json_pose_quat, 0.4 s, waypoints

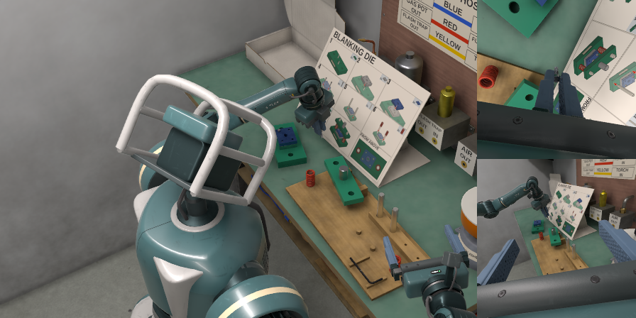R 414 -166 336, 32 95 -7, 94 -31 11, 110. L 524 431 134, 24 11 -97, 92 29 26, 9. Base. Camera -130 -765 1275, 23 70 -67, 92 -39 -9
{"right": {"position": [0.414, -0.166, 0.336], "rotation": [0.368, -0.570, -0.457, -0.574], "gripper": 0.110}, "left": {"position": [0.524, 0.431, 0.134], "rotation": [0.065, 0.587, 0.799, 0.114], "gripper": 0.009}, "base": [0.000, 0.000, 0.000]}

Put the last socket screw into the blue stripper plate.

{"left": {"position": [0.483, 0.499, 0.120], "rotation": [0.014, 0.463, 0.886, 0.031], "gripper": 0.000}}
